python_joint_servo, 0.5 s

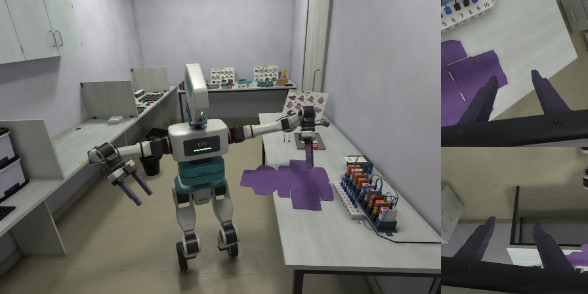R joints 105 87 -79 109 -63 83 152, 427 -331 212, 33 47 -82, -82 57 0, 70. L joints 119 76 -88 90 -83 97 65, 483 461 242, 37 -10 -92, 69 -63 35, 62. Torso joints 241. Base. Camera 1448 -236 860, -88 23 -40, 28 96 -6
right.servo_j([1.831, 1.511, -1.381, 1.905, -1.099, 1.447, 2.656])
right.gripper.move(0.070)
left.servo_j([2.072, 1.334, -1.542, 1.568, -1.442, 1.687, 1.131])
left.gripper.move(0.062)
torso.move(0.241)
base.move(0.000, 0.000, 0.000)

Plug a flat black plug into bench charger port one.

left.servo_j([2.009, 1.421, -1.514, 1.750, -1.238, 1.581, 2.024])
